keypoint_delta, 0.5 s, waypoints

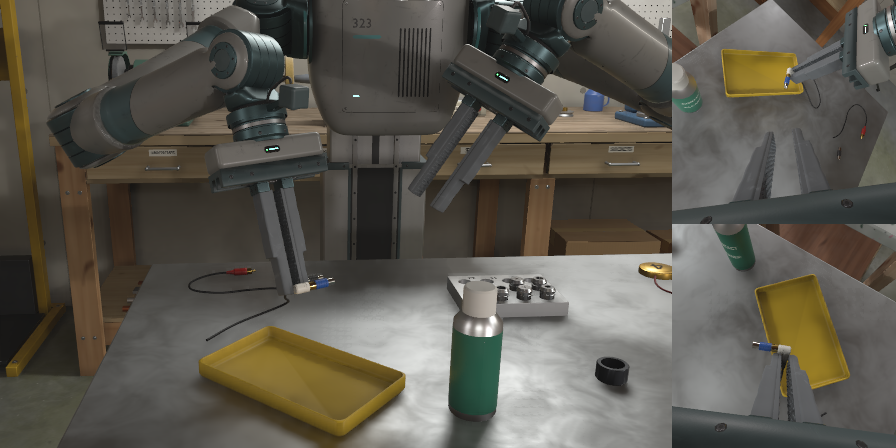R -48 289 734, 22 93 -31, -87 4 -49, 8. L 113 196 789, -55 83 -8, -70 -41 59, 23. Camera 379, 0 29 96, 100 -1 0

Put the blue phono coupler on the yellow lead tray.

R516549411441518565452515577 L525470525539526462549507466
